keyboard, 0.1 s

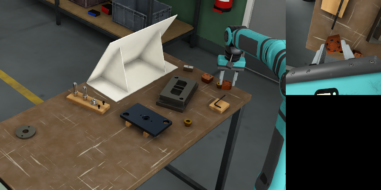R 424 945 1466, 1 100 0, -100 1 9, 44. Camera 1831, 3 58 82, 100 -6 0

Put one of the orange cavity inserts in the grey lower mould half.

> a12 r2 q4 x10
